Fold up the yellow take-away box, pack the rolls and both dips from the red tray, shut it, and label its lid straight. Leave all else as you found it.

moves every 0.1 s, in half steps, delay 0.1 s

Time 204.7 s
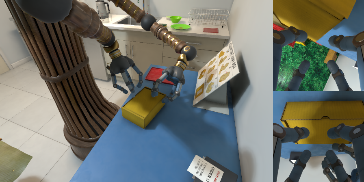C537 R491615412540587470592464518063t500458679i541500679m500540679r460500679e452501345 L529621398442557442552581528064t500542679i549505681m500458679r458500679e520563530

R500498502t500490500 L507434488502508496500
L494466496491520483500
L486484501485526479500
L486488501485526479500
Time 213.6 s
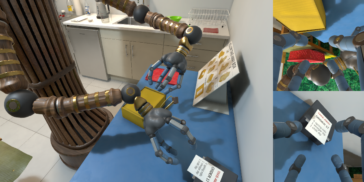C537 R539624327567547442435499424095t500442679i557500679m500557679r443500679e388589357 L525603395444571457583550475064t500542679i542500679m500458679r458500679e507546514

R498498500i494500502r506500502
Ri493500501r508500501
Ri492500500r509500500
Ri491500500r510500500
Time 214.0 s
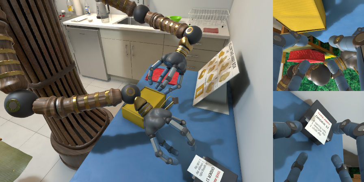C537 R539624326567547442435499424095t500442679i549500681m500557679r451500682e388589357 L525603395444571457583550475064t500542679i542500679m500458679r458500679e507546514

Ri490500499r510500499
Ri490500499r511500498
Ri489500498r511500498
Ri491500498
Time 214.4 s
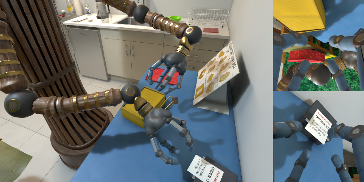C537 R539624326567547442435499424095t500442679i537500680m500557679r464500680e388589357 L525603395444571457583550475064t500542679i542500679m500458679r458500679e507546514

hold
hold
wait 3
R496498502
hold
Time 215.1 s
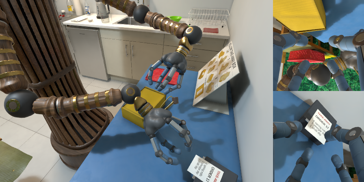C537 R539624326567547442435499424095t500442679i530500679m500557679r470500679e388589357 L525603395444571457583550475064t500542679i542500679m500458679r458500679e507546514

hold
hold
R511516491e517506519
R523534479502500498500e528512536
R530538476e536506530
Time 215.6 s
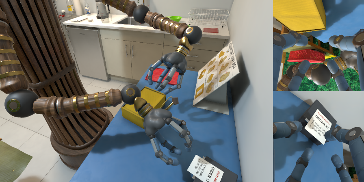C537 R541627325567547442434500424095t500442679i530500679m500557679r470500679e390591361 L525603395444571457583550475064t500542679i542500679m500458679r458500679e507546513

R532530472e539492511
R530518474e540488507
R524508477e536492508
R513502489e524494508
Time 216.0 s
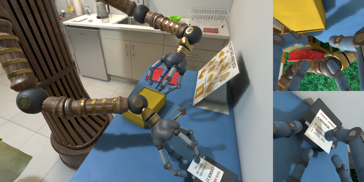C537 R547633319567547442434500424095t500442679i530500679m500557679r470500679e396590363 L525603395444571457583550475064t500542679i542500679m500458679r458500679e507546514

hold
hold
hold
Ri497500500r503500500
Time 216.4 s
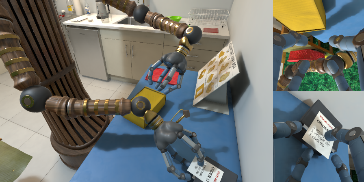C537 R549633318567547442435501424095t500442679i530500679m500557679r470500679e398590364 L525603395444571457583550475064t500542679i542500679m500458679r458500679e507546514

hold
Ri497500500r503500500
Ri497500500r503500500
Ri497500500r503500500
Ri497500500r503500500
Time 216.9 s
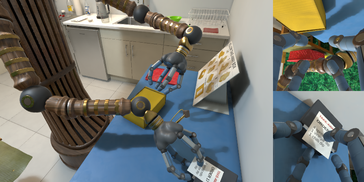C537 R549633318567547442435501424095t500442679i527500679m500557679r473500679e398590364 L525603395444571457583550475064t500542679i542500679m500458679r458500679e507546514

Ri497500500r503500500
Ri497500500r504500500
Ri497500500r504500499
Ri496500499r505500498
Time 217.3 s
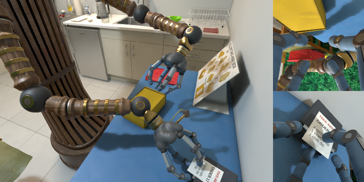C537 R549633318567547442435501424095t500443679i523500679m500557679r477500680e398590364 L525603395444571457583550475064t500542679i542500679m500458679r458500679e507546514

Ri496500499r506500498
Ri495500499
Ri495500499r505500499 Lt500489501i509500500m500506501r506500501
Ri495500498r505500498 Lt500491502i515500503
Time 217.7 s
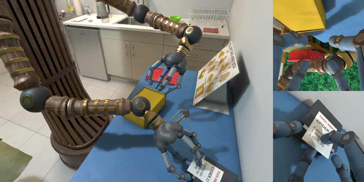C537 R549633318567547442435501424095t500443679i519500678m500557679r483500678e398590364 L525603395444571457583550475064t500542679i542500679m500458679r458500679e507546514

Ri494500498r506500498 Lt500491502i515500503m500506501r506500501
Ri494500497r506500497 Lt500489500i515500502m500507501r507500501
Ri495500498r506500498 Lt500487498i512500500m500507500r507500500
Ri495500497r506500497 Lt500491498i511500499m500507500r507500500
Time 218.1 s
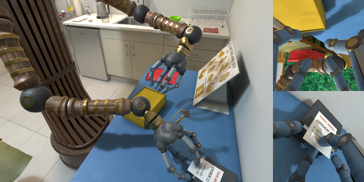C537 R549633318567547442435501424095t500443679i512500676m500557679r490500675e398590364 L525603395444571457583550475044t500529681i559500682m500465680r465500681e507546514

Ri495499498r506500497 Li511500499m500507500r507500500
Rr507500496 Li511500499m500507500r508500499
Li512500499m500508499r509500498
Rr507500496 Li511500498m500507498
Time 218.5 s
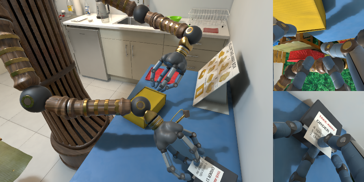C537 R549633318567547442435501424095t500443679i511500676m500557679r492500674e398590364 L525603395444571457583550475027t500520679i573500681m500474680r474500681e507546514

Li508500498
hold
hold
R496482504 Li501500500
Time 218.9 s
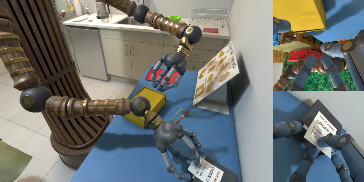C537 R549633318567547442435501424095t500443679i511500676m500557679r493500674e398590364 L525603395444571457583550475021t500520679i584500679m500480679r480500679e507546514

R494466506
R491458507
R491456507
R491450507e501492486
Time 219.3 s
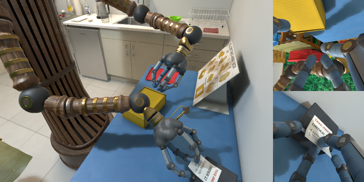C537 R548628318567547443435501424095t500443679i510500676m500557679r494500674e396590364 L525603395444571457583550475020t500520679i585500679m500480679r480500679e507546514

R491438507e503488480
R494418506e505486478
R491404511e507484478
R480406527e501492488
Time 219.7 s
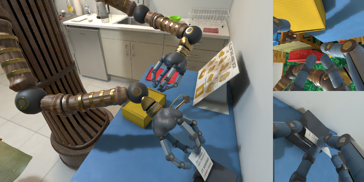C537 R547614320567547443435501424095t500443679i510500676m500557679r494500674e395589361 L525603395444571457583550475020t500520679i585500679m500480679r480500679e507546514

R469420550500498500500e494502502
R459446571e485516519
R452466583e480526531
R448478591498500500500e477532541
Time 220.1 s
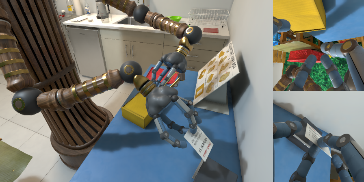C537 R540597329568547444436501423095t500443679i510500676m500557679r494500674e392590361 L525603395444571457583550475020t500520679i585500679m500480679r480500679e507546514

R448480591498498500500e477530545
R448480589e479528547
R448480591e481526549
R448488591500498502500e478526555
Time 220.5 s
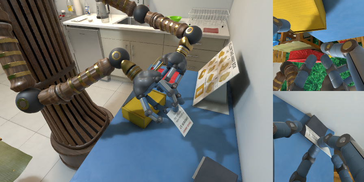C537 R528592351569547444437501422095t500443679i510500676m500557679r494500674e384599374 L525603395444571457583550475020t500520679i585500679m500480679r480500679e507546513

R448498591e474528562
R446514591e465532576
R448528585500500500500e456534591
R457530571e456526585
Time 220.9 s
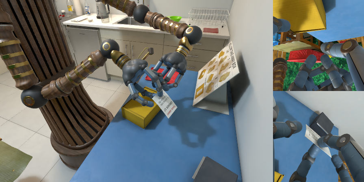C537 R518592368569547445438500422095t500443679i510500676m500557679r494500674e378604386 L525603395444571457583550475020t500520679i585500679m500480679r480500679e507546513

R466524558e469512542
R472524554498498500500e479500487
R468530562e483494455 Lm492499501
R457538569e485492455
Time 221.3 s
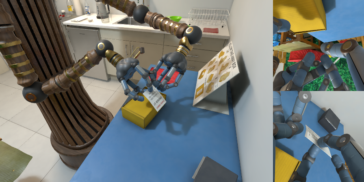C537 R511597381570547446439502421091t500446679i510500676m500557679r494500674e370608396 L526603397444570456583550473016t500520679i585500679m507484677r481500679e507546514

R452542583498498502500
R450540587
R453538581
R459532571500500502500
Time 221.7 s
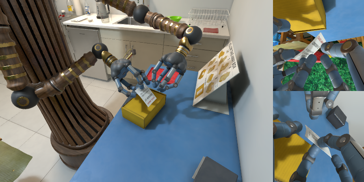C537 R501605397571546447440501420095t500443679i510500676m500557679r494500674e366606385 L525603395444571457583550474019t500520679i585500679m500481679r481500679e507546513

R471524550
R486512523
hold
hold
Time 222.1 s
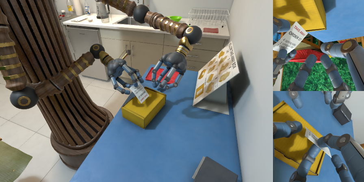C537 R495610408571546447440500420095t500443679i510500676m500557679r494500674e366606385 L525603396444571457583550475020t500520679i585500679m500481679r481500679e507546513

hold
hold
R508522495 L491504479
R519544487502500500500 L483510459500498500500
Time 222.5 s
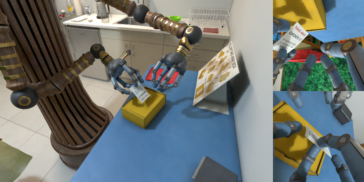C537 R495610408570547447440500420095t500443679i510500676m500557679r494500674e366606385 L525603395444571457583550475020t500520679i585500679m500481679r481500679e507546513

R519550485506500504500 L476514442
R511542491508500507500 L476514436
R502536496507498509500 L478512442
R500528500507498511500 L481512457e489494455
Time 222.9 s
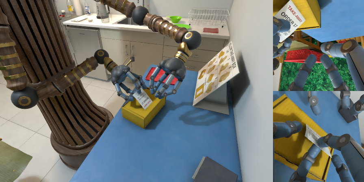C537 R499621406569551448439501421095t500443679i510500676m500557679r494500674e366606385 L521607382444570456583550475020t500520679i585500679m500481679r481500679e504546500

R500514500 L477528476e490504475
R498502502504500502500 L475544490e485520485
L478546497e485522491
R498498502500500500500 L488538499
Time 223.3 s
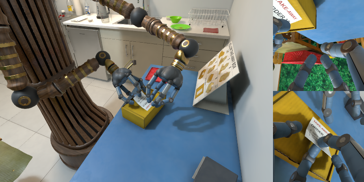C537 R499625405567556450440501420095t500443679i510500676m500557679r494500674e366606386 L517613377444571456583550475020t500520679i585500679m500481679r481500679e502548497

L494534502
L496528504500498500500
L498516504i501502500
L496506502i506507500
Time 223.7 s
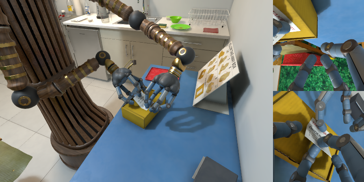C537 R499625405567556450440501420095t500443679i510500676m500557679r494500674e366606386 L515620377444570456583551476020t500520679i582496679m500481679r481500679e500551495

R498500502 L486486507i508511500
R498502502 L477474515i510510500
R498502502 L481492517i510508499
R498502502 L487518511i503500500
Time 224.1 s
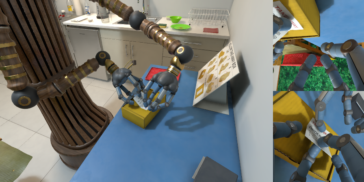C537 R499625405567556451440501420095t500443679i510500676m500557679r494500674e366606386 L513618379445571456583550476020t500520679i587505679m500481679r481500679e501552499

L492522505i498495500
L494516500i500492501
Li504493501
Li506498501
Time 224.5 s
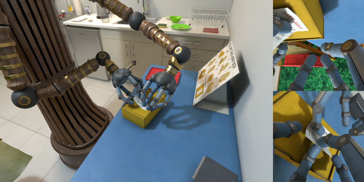C537 R499626406567556450440501420095t500443679i511500676m500557679r494500674e366606386 L512620380445571457583550477020t500520679i581498678m500481679r481500679e500553500

Li509505500
Li512511499
Ri503500500r501500500 Li515510498
Rr501500500 Li515510498
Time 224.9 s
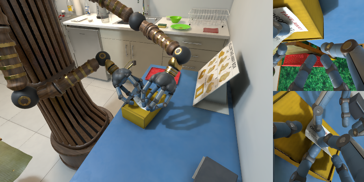C537 R499625406567556450440501420095t500443679i511500676m500557679r494500674e366606386 L512620380444571457583551476020t500520679i582495679m500481679r481500679e500554500

Ri503500500r500501500 Li515510498
Ri503500500 Li515510497
Ri503500500r499500500
Ri503500500 Li515510498
